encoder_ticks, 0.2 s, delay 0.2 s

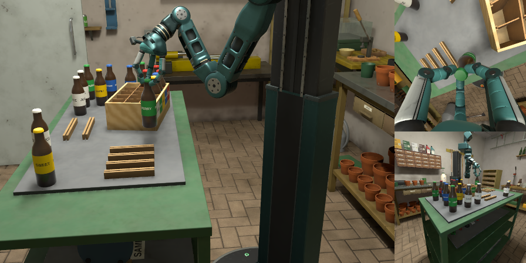R joints 72 20 129 53 -106 151, 313 -316 1093, 29 -3 -96, -95 11 -29, 20, tips 0 -17 151, 16 9 152, -17 10 151. Torso joints 761. Base. Camera 1006 855 1422, -57 -74 -36, -79 62 -1
2866,2276,3513,2646,838,3764,20,0,-17,151,16,9,152,-17,10,151,761,0,0,2048

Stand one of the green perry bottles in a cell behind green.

2938,2416,3511,2629,776,3895,5,0,9,135,-17,-10,125,16,-9,126,761,0,0,2048
